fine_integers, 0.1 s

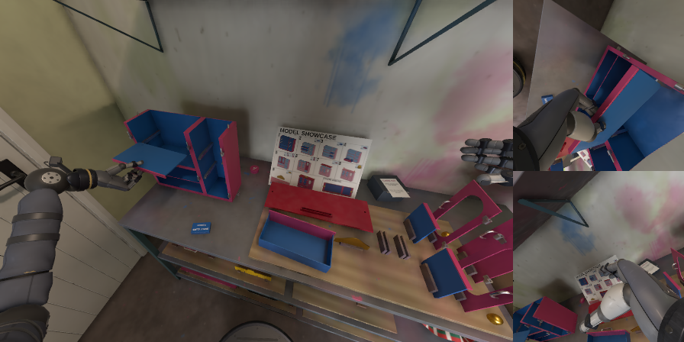R 366 -368 1312, 53 78 -33, 82 -57 -4, 96, tips 15 -12 123, 21 106 124, 4 106 125, -13 107 122, -28 104 102. L 593 433 1087, 77 -63 6, -13 -6 99, 0, tips 15 -39 124, 22 -52 125, 7 -51 125, -10 -43 55, -22 -42 51. Base. Camera 134 3 1493, 73 2 -68, 3 -100 0
36573,-36767,131173,-19477,-9893,-13509,9600,1493,-1205,12306,2112,10563,12425,394,10632,12533,-1255,10667,12163,-2815,10435,10223,59278,43348,108735,14513,5830,8064,0,1474,-3867,12362,2193,-5249,12523,701,-5062,12484,-976,-4344,5546,-2176,-4175,5057,0,0,0

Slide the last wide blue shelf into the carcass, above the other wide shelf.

36524,-36834,131169,-19469,-9892,-13514,9600,1492,-1200,12307,2112,10562,12425,393,10631,12533,-1256,10666,12164,-2816,10434,10224,60083,43354,108827,14451,5861,8223,0,1302,-7068,10664,1973,-3725,11803,445,-3439,11502,-997,-4291,5558,-2125,-4133,5094,0,0,4
